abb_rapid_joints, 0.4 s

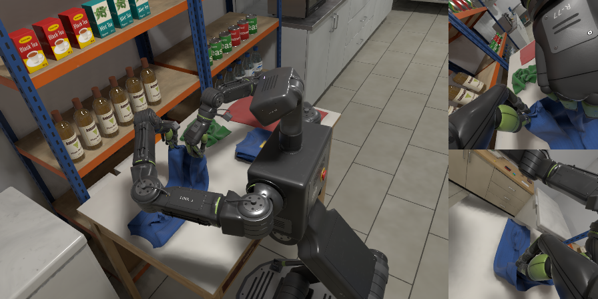R joints 89 44 -73 119 93 -68 7, 395 -53 1014, 0 0 -100, 35 94 0, 0, tips 12 42 124, 21 45 124, 4 52 126, -13 47 122, -27 49 109. L joints 90 13 -73 71 99 -70 -25, 529 -67 1017, 2 -1 -100, -15 99 -1, 0, tips 16 -38 125, 22 -52 126, 2 -49 126, -13 -47 121, -27 -49 109. Torso joints 374. Base. Camera -228 754 1872, 41 -65 -64, -88 -46 -10
T_ROB_R: MoveAbsJ [89.4,43.7,-73.3,119.1,93.1,-67.9,7.0], vmax, fine, tool0;
T_ROB_R: g_MoveTo 0.0;
T_ROB_R: Set_thumb [12.4,41.7,124.4];
T_ROB_R: Set_index [21.4,45.3,124.0];
T_ROB_R: Set_middle [4.3,52.0,125.8];
T_ROB_R: Set_ring [-12.5,46.8,121.5];
T_ROB_R: Set_little [-27.3,48.9,109.1];
T_ROB_L: MoveAbsJ [89.5,12.6,-73.3,71.1,98.6,-70.4,-24.6], vmax, fine, tool0;
T_ROB_L: g_MoveTo 0.0;
T_ROB_L: Set_thumb [15.9,-38.0,125.2];
T_ROB_L: Set_index [22.3,-51.7,126.1];
T_ROB_L: Set_middle [1.7,-48.7,126.3];
T_ROB_L: Set_ring [-12.8,-47.0,121.2];
T_ROB_L: Set_little [-27.2,-49.1,109.4];
Set_torso [374.4];
Set_base [0.0,0.0,0.0];

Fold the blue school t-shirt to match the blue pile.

T_ROB_R: MoveAbsJ [92.9,33.4,-73.2,114.1,91.9,-69.3,12.7], vmax, fine, tool0;
T_ROB_R: Set_thumb [19.4,77.5,104.8];
T_ROB_R: Set_index [18.8,28.9,115.4];
T_ROB_R: Set_middle [4.7,40.9,119.4];
T_ROB_R: Set_ring [-12.5,47.3,121.2];
T_ROB_R: Set_little [-27.1,49.4,109.1];
T_ROB_L: MoveAbsJ [91.4,17.8,-71.1,69.5,104.6,-76.7,-34.4], vmax, fine, tool0;
T_ROB_L: Set_thumb [19.5,-76.3,105.2];
T_ROB_L: Set_index [18.4,-30.2,116.2];
T_ROB_L: Set_middle [4.9,-37.8,119.8];
T_ROB_L: Set_little [-28.0,-49.6,109.3];
Set_base [0.0,-0.1,0.0];
